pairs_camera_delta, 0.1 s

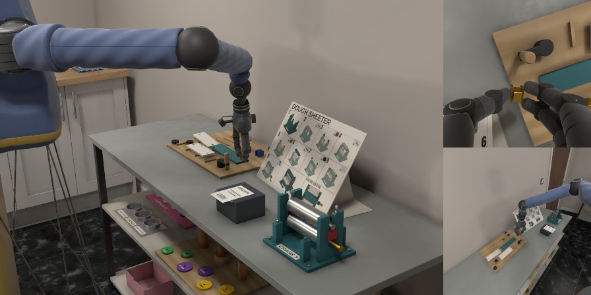R 81 22 2080, 6 87 49, -18 -47 87, 17, tips 0 -21 176, 15 19 177, -15 18 178. Base. Camera 812, -3 -94 -34

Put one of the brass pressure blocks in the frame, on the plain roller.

position x=+13 y=-10 z=-53 rotation rx=-1.2 ry=+0.9 rz=-5.2 grip=-15 thumb thumb_x=+0 thumb_y=+8 thumb_z=-4 index index_x=+0 index_y=-5 index_z=-2 middle middle_x=+0 middle_y=-6 middle_z=-2 | base forward=+0 left=+0 turn_left=+0.0
